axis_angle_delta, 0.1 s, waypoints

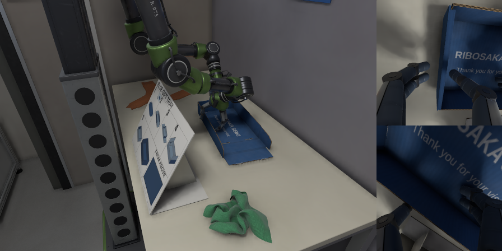R 365 -43 35, -27 18 -95, 57 -76 -31, 75, tips 0 -47 146, 12 45 147, -12 45 147. L 456 112 67, 0 -6 -100, -8 -99 6, 36, tips 0 27 146, 12 -26 146, -12 -26 146. Base. Camera -3 -937 625, 24 81 -53, 95 -30 -4

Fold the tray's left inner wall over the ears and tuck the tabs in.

right position: -0.3 -0.1 0.0; rotation: 0.36 0.87 0.34 1.2; gripper: 7.9; thumb: 0.0 0.1 0.0; index: 0.0 1.1 0.1; middle: 0.0 0.0 0.0
left position: 0.0 0.0 0.6; rotation: -0.07 1.00 -0.05 0.1; gripper: 3.6; thumb: 0.0 0.0 0.0; index: 0.0 0.0 0.0; middle: 0.0 0.0 0.0
base: 0.0 -0.1 0.0
